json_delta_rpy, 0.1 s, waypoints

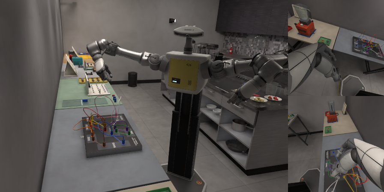R 493 -371 406, -45 42 -79, 87 39 -29, 15, tips 16 29 122, 17 73 124, 7 47 80, -11 43 71. L 464 371 402, -43 -54 -73, -90 30 31, 15, tips 16 -29 122, 18 -73 123, 6 -47 80, -11 -44 71. Base. Camera 1626 447 759, -85 -43 -32, -46 89 4

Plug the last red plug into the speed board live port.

{"right": {"position": {"x": -22.4, "y": 0.3, "z": -3.7}, "rotation": {"roll": 3.8, "pitch": 2.6, "yaw": -6.2}, "thumb": {"thumb_x": -0.1, "thumb_y": 0.1, "thumb_z": 0.0}, "index": {"index_x": -0.4, "index_y": 1.0, "index_z": 0.1}, "middle": {"middle_x": 0.0, "middle_y": 0.3, "middle_z": 0.2}, "ring": {"ring_x": 0.0, "ring_y": 0.0, "ring_z": 0.1}}, "left": {"position": {"x": 1.2, "y": 0.5, "z": -0.6}, "thumb": {"thumb_x": 0.5, "thumb_y": 0.2, "thumb_z": 0.0}, "index": {"index_x": 0.0, "index_y": 0.2, "index_z": -0.1}, "middle": {"middle_x": -0.1, "middle_y": -0.1, "middle_z": 0.2}, "ring": {"ring_x": 0.0, "ring_y": -0.2, "ring_z": 0.1}}, "base": {"forward": -0.3, "left": 0.2, "turn_left": 0.0}}
